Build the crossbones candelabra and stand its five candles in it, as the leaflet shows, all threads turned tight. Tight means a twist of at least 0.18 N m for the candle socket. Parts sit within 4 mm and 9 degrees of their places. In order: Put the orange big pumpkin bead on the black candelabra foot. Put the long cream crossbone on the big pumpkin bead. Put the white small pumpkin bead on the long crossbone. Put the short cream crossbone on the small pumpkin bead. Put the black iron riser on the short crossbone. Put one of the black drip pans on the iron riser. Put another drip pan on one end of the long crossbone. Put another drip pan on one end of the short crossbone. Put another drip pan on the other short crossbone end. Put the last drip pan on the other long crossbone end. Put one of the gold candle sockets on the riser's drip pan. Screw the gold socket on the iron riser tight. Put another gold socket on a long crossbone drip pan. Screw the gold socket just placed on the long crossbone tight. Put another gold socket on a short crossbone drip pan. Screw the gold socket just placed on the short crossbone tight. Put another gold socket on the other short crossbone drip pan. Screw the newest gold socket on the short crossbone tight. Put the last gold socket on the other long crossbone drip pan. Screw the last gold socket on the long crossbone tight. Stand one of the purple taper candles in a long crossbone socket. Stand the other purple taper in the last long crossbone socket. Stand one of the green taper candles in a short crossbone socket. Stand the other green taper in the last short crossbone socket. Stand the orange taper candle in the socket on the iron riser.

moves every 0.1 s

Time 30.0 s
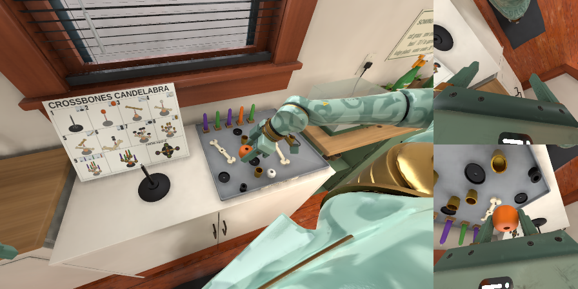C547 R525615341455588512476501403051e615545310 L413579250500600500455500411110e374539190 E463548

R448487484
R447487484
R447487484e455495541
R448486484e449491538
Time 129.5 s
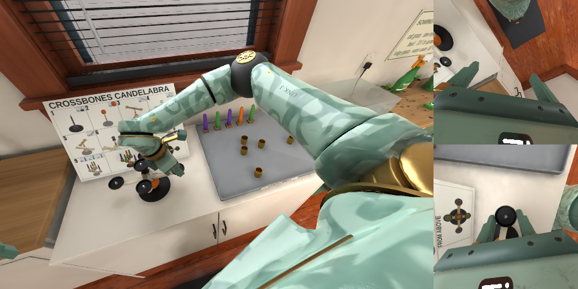C547 R467621331525595519560500420045e519543338 L413580250500600500455500411110e374539191 E463548

R500501499
hold
hold
R501500500500500500511 L501499500500500500460
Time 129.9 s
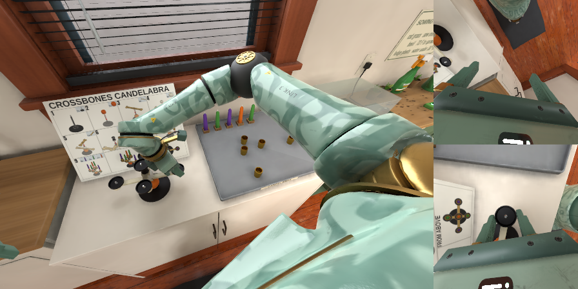C547 R467622331524595519560501420045e519543338 L413580250500600500455500411110e374540191 E463548

L501499500500500500460
L500500499500500500460
L500500499500500500470
hold
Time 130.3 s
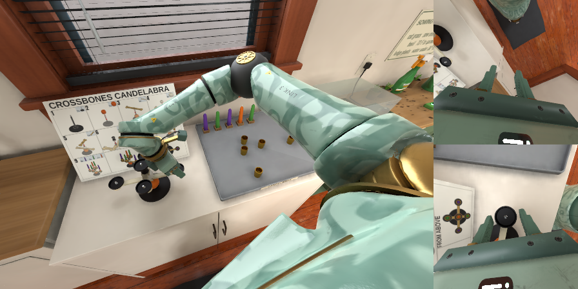C547 R468622331525595519560501420056e519543338 L413580250500600500455500411040e374540190 E463548

hold
R500498500 L501500500500499500500
R501492500 L502501502500498499500
R503486501 L503504504499495497500
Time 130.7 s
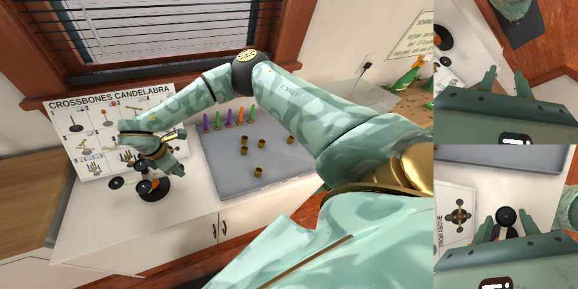C547 R468620331524595519560501420056e519542338 L413580251502600500457500410040e374540191 E463548

R512488506499497501500 L506508508497491494500
R522494511498495502500 L508511512497488492500
R533499518497493504500 L510513515497486490500
R541501522496491504500 L511514515497485489500
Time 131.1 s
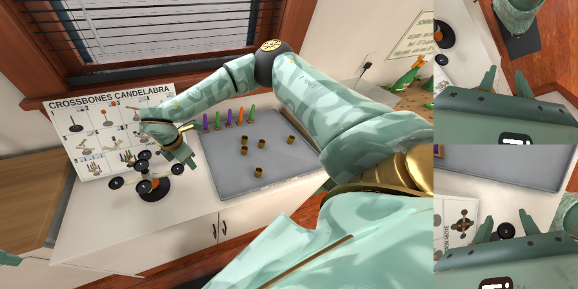C547 R477617336520596518566501425056e531539342 L416585255513599496472500404040e374543195 E463548

R545503523495489504500 L511513515498485490500
R545503523495489504500 L510513515499485490500
R546503523496490504500 L510513516500485489500
R546503522496490504500 L509513516500485489500
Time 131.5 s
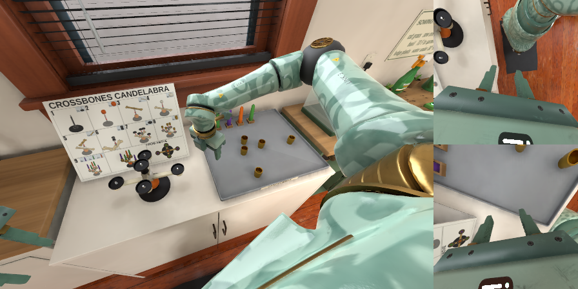C547 R496619346511599514577501437056e558539344 L421591262530595498495500400040e374548198 E463548

R546503522495490503500 L510513516501485489500
R546503523495490503500 L510513516501485489500
R546503524495490503500 L509513517502485490500
R545503523495490503500 L509512517503485490500
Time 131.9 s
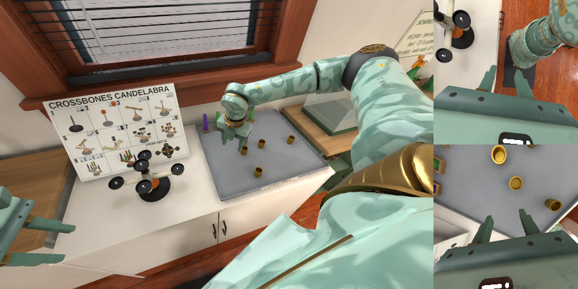C547 R517621356503600506586501449056e581540338 L425597270544589508518500402040e375554198 E463548

R540503520495491502500 L509512517503485490500
R533504516496492501500 L508513518504485490500
R520507510498495500500 L508513518505485490500
R508509504500498500500 L508512518505484490500e504519493
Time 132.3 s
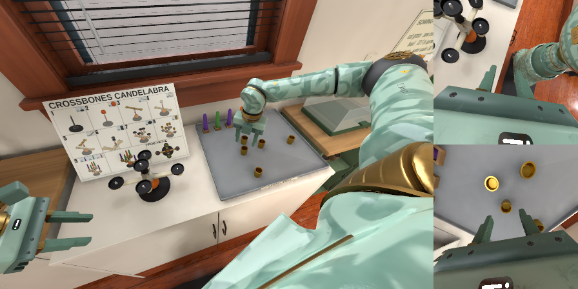C547 R531623362500600500591500460056e591542333 L429603278554581524540500408040e376561196 E463548

R503507501 L508512518505484490500
R502505500 L508512518506485491500
R501502500500500500500 L508511518507485492500
L508511518507485491500
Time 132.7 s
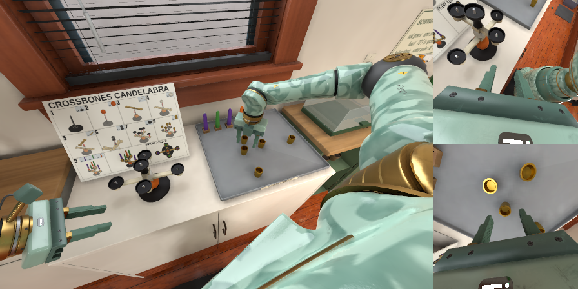C547 R532625363500600500592500460056e592543333 L432609287557569545563500422040e378568193 E463548

L507511518508485492500
L506512518508484493500
L506512518509484493500
L506511518509485493500
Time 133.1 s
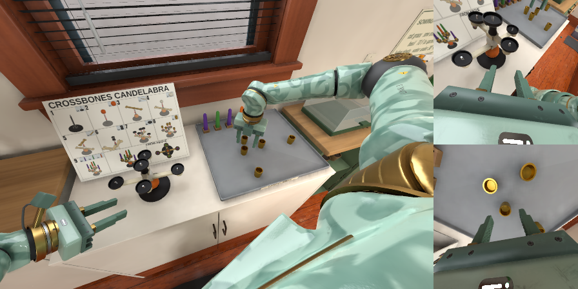C547 R532625363500600500592500460056e592543333 L435614295551556566579500439040e382576191 E463548

L506509516508488494500e519533495
L506507514507489496500e535551490
L504508512507489497500e545556489
L502510514508487496500e550552490
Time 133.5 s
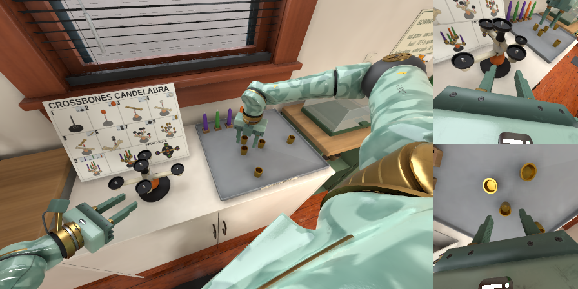C547 R532625363500600500592500460056e592543333 L437618301543544579588500453040e395595188 E463548

L502513516509485496500e553545493
L502519515509486497500e555538495
L503524512507489498500e553531496
L502524506504493499500e540521498
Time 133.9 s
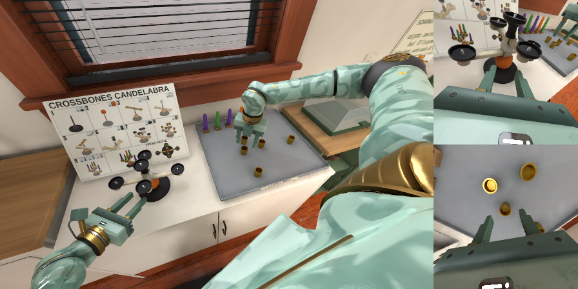C547 R532625363500600500592500460056e592543333 L438627307529533590595499469040e417612186 E463548

L500520502502497500500e524511498
L500511501
hold
hold
hold
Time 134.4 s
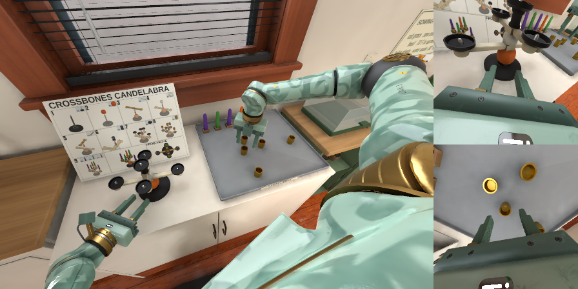C547 R532625363500600500592500460056e592543333 L438631308528532590596500470040e423615186 E463548

hold
hold
L500499499
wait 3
R499506500500500500490 L501503506
R499513500 L502506513
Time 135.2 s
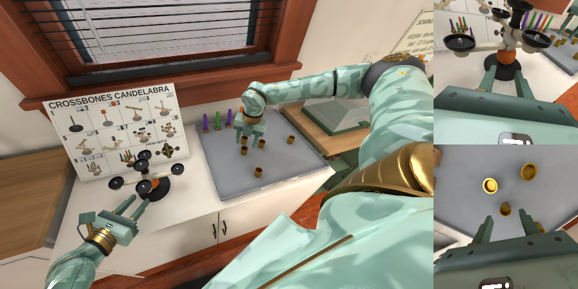C547 R531626363500600500592500460049e591543333 L438632309528532590596500470040e423615187 E463548

R500518500499499500500 L503507517
R500519499 L504507517
R499516499 L503507513
R500511500 L503506509
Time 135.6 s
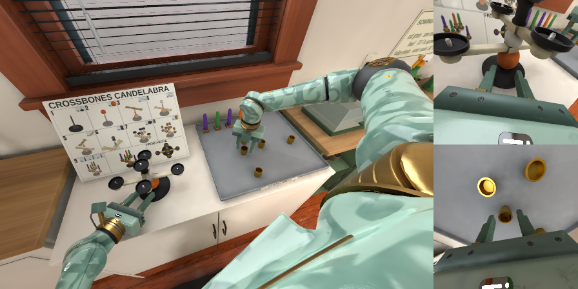C547 R531634363500600499592500461046e588545334 L440635315528532590596500470040e425616194 E463548

R500506500 L502506505
R500504499 L501506503
L500506502
L501508501
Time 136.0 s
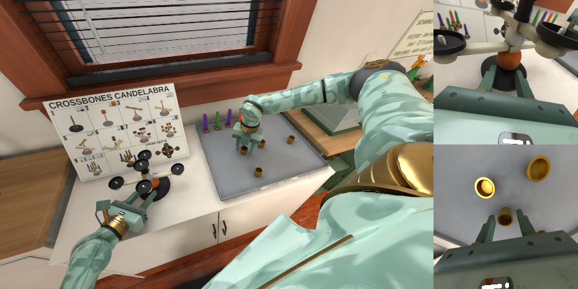C547 R531636363500600500592500461046e588546335 L440637318528531591596500471041e425616196 E463548

L500509500
L500509499498500501500
hold
hold
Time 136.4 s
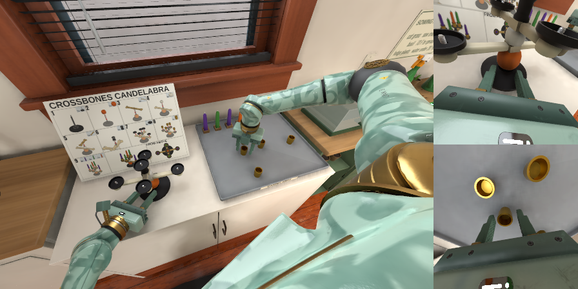C547 R531636363500600500592500461046e588546335 L440637318528530591596500471041e425616196 E463548

hold
hold
R499501501
R499501502
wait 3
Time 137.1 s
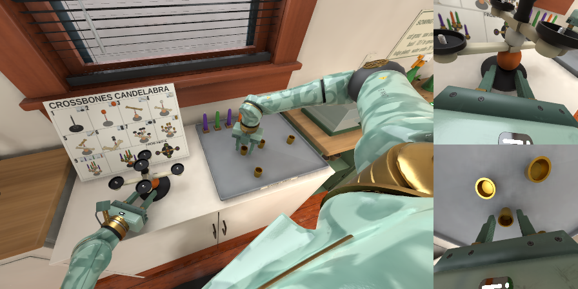C547 R531637363500600500592500461046e587546335 L440637318528530591596500471041e425616196 E463548

R500500501500500499478
hold
R499500500500500500500
hold
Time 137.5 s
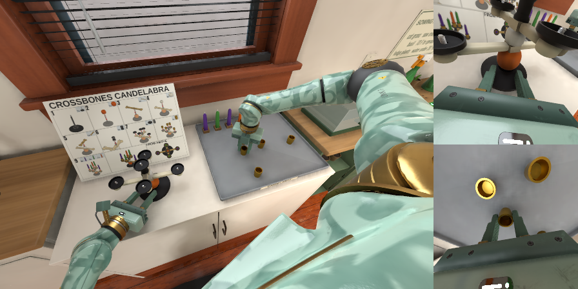C547 R531637363500600500592500461029e587546336 L440637318528530591596500471041e425616196 E463548

R500495501500500500494
R500487501
R496477499500499500500
R489467496500496500500
